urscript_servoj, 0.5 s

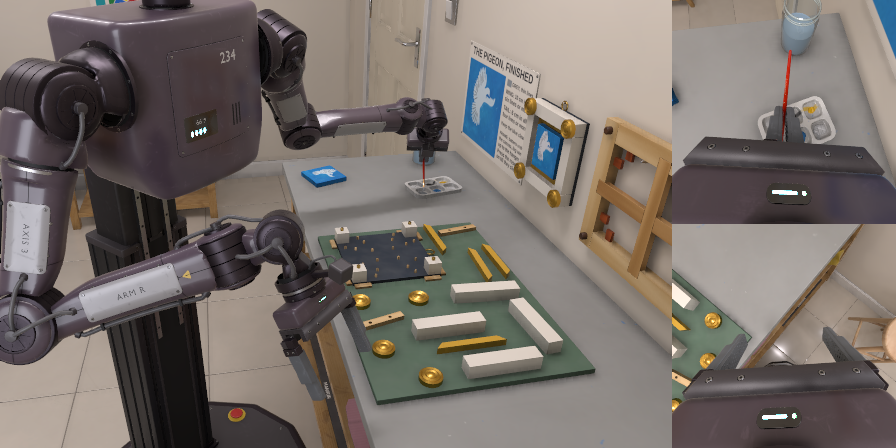R joints 1 25 -37 125 5 -88 39, 440 -95 145, 50 0 -87, 0 -100 0, 110. L joints -23 34 58 74 -8 -75 77, 123 818 94, -31 53 -79, 86 51 0, 4. Torso joints 760. Base. Camera 792 -640 725, -49 73 -47, 83 56 1
servoj([0.0101, 0.4283, -0.6448, 2.1887, 0.0828, -1.5337, 0.6784]) # right
rq_move(0) # right
servoj([-0.4010, 0.5930, 1.0103, 1.2999, -0.1397, -1.3102, 1.3515]) # left
rq_move(245) # left
set_torso([0.760])
set_base([0.000, 0.000, 0.0000])

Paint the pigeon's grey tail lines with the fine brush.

servoj([0.0087, 0.4273, -0.6428, 2.1885, 0.0826, -1.5329, 0.6768]) # right
servoj([-0.3716, 0.6529, 1.0008, 1.1231, -0.1301, -1.1966, 1.3280]) # left
rq_move(240) # left
